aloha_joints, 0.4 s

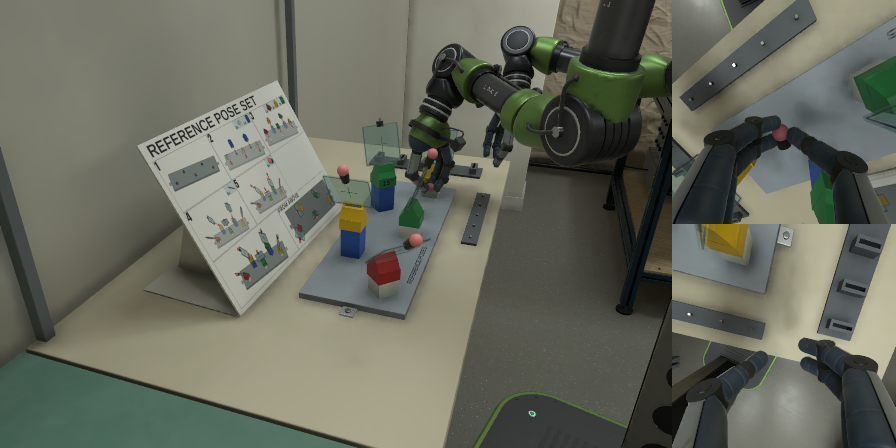R joints 1 -17 114 38 -110 59, 348 -153 85, 17 8 -98, 57 -82 3, 33, tips 0 -26 145, 12 24 147, -12 25 146. L joints -34 -2 100 -34 -102 -83, 407 56 74, -2 -11 -99, 37 92 -11, 6, tips 0 11 143, 12 -12 145, -12 -13 146. Torso joints 769. Base. Camera -48 1041 550, 51 -72 -47, -82 -57 0
[-0.594, -0.040, 1.747, -0.595, -1.786, -1.454, 0.05, 0.000, 0.011, 0.143, 0.012, -0.012, 0.145, -0.012, -0.013, 0.146, 0.026, -0.301, 1.996, 0.668, -1.921, 1.038, 0.26, 0.000, -0.026, 0.145, 0.012, 0.024, 0.147, -0.012, 0.025, 0.146, 0.769, 0.000, 0.000, 0.000]

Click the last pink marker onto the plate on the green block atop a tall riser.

[-0.380, -0.067, 1.969, -0.199, -1.925, -1.146, 0.00, 0.000, -0.012, 0.130, 0.012, 0.008, 0.136, -0.012, 0.011, 0.134, 0.026, -0.302, 1.997, 0.668, -1.921, 1.038, 0.27, 0.000, -0.026, 0.145, 0.012, 0.024, 0.146, -0.012, 0.025, 0.146, 0.769, 0.000, 0.000, 0.000]
